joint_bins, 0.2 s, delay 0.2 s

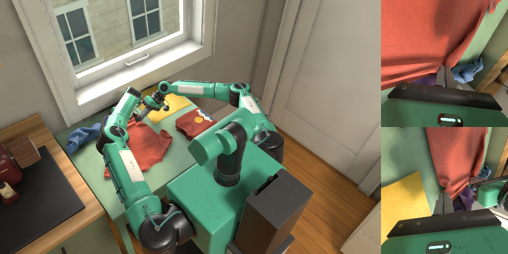R joints 76 35 -85 71 118 -51 21, 746 -116 783, 16 72 -67, -6 69 72, 2. L joints 94 -10 -120 41 -95 94 -131, 761 42 797, 16 58 -80, -5 81 58, 4. Torso joints 489. Base. Camera -249 412 1912, 51 -44 -74, -65 -76 1

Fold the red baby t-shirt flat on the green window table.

129 127 127 126 127 127 129 10 127 127 128 125 128 128 126 13 128 128 128 128
